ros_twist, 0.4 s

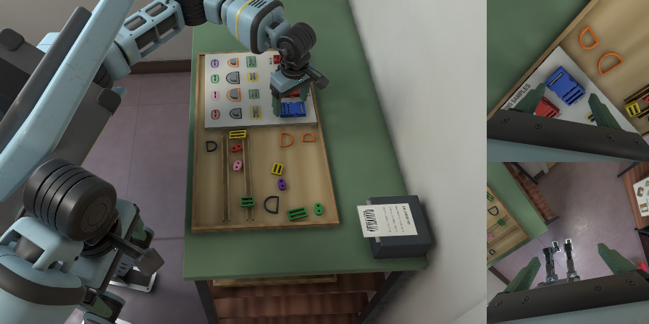R 396 -173 311, 0 0 -100, 0 -100 0, 110. L 532 448 54, 0 1 -100, -62 -78 0, 83. Base. Camera 641 -337 907, -17 55 -82, 96 27 -2

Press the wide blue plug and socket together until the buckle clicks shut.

right_twist: {linear: {x: 0.000, y: 0.000, z: 0.000}, angular: {x: 0.00, y: 0.00, z: 0.00}}
right_gripper: {position: 0.110}
left_twist: {linear: {x: 0.017, y: 0.005, z: -0.013}, angular: {x: 0.00, y: 0.00, z: -1.23}}
left_gripper: {position: 0.083}
cmd_vel: {linear: {x: 0.000, y: 0.000}, angular: {z: 0.000}}
